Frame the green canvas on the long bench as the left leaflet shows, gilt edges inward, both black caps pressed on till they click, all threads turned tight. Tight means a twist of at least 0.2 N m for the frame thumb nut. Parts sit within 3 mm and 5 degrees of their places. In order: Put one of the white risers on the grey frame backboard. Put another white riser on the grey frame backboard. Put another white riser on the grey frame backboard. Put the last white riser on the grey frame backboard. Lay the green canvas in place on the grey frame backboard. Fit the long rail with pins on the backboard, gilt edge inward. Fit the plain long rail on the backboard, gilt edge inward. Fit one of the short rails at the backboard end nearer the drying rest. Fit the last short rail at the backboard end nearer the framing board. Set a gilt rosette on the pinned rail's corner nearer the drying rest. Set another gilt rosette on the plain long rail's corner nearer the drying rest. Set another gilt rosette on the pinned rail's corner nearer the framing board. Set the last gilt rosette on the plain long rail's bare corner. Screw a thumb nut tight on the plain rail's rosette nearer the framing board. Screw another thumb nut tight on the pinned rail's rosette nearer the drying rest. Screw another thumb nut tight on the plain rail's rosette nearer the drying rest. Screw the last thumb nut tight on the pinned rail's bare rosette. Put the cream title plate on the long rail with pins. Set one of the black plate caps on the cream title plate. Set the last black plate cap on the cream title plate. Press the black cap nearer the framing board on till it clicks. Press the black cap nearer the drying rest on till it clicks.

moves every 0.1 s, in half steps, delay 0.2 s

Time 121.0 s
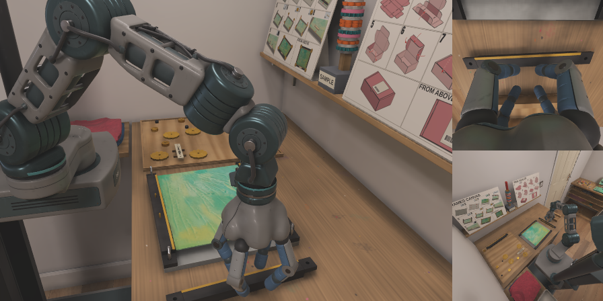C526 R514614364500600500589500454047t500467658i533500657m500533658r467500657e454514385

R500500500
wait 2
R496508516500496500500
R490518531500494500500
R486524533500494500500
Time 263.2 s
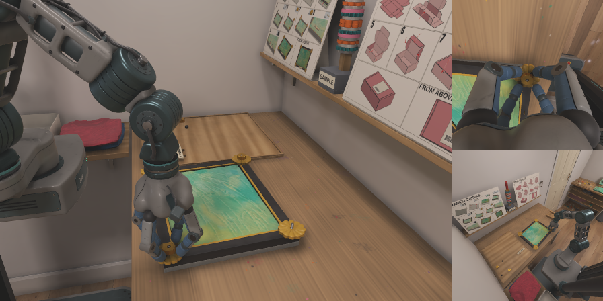C526 R475615384500600500408500538036t500472657i527500658m500527657r472500658e421503391

R500500500500512500500t500506500i494500500m500494500r505500500
R500500500500550500500t500506500i494500500m500494500r505500500
R500500500500592500500t500501500i499500500m500494500r501500500
R500500500500614500500t500504498i493500497m500494497r506500497
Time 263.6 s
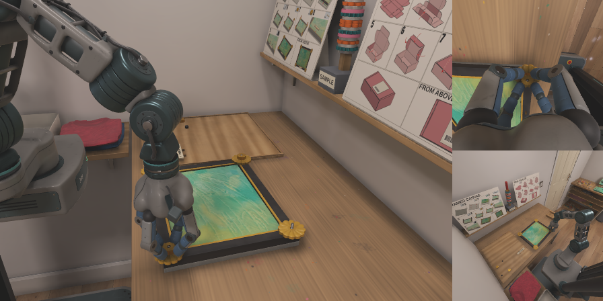C526 R475615384500600500415500552023t500479658i520500659m500521658r478500658e421503391

R500500500500618500500t500510494i484500491m500485492r515500492
R500500500500620500500t500516491i476500486m500478486r523500487
R500500500500620500500t500516492i475500486m500476486r524500487
R500498500500620500500r524500487e500500500
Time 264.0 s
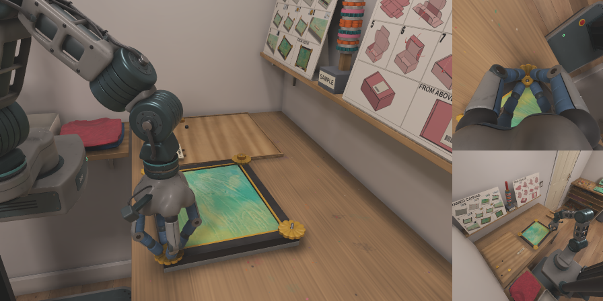C526 R475615384500600500471500596020t500480657i519500658m500520658r480500657e422502392

R500498500500618500500
R500498500500618500500
R500498500500620500500
R500498500500620500500
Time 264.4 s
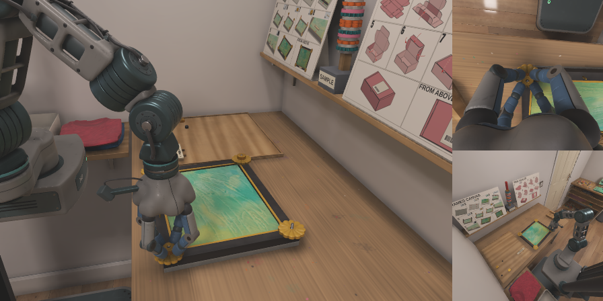C526 R475615384500600500562500578020t500481657i519500657m500519657r480500657e422501392

R500498500500618500500
R500498500500618500500e500500500
R500498500500620500500
R498498499501620498500
